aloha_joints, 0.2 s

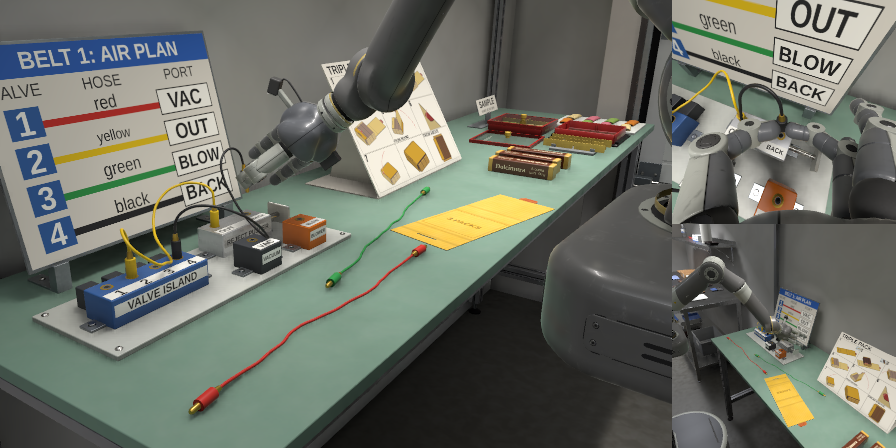R joints 33 46 11 100 84 35 -54, 771 -144 111, 72 31 -62, 40 -92 0, 5, tips 0 -17 159, 30 95 176, 0 12 161, -30 97 176. Torso joints 802. Camera 14 598 406, 58 -75 -34, -79 -61 1
[0.574, 0.801, 0.193, 1.738, 1.471, 0.607, -0.935, 0.04, 0.000, -0.017, 0.159, 0.030, 0.095, 0.176, 0.000, 0.012, 0.161, -0.030, 0.097, 0.176, 0.802]

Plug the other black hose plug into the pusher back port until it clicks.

[0.577, 0.814, 0.199, 1.739, 1.497, 0.607, -0.966, 0.00, 0.000, 0.001, 0.146, 0.030, 0.092, 0.177, 0.000, -0.015, 0.142, -0.030, 0.095, 0.176, 0.802]
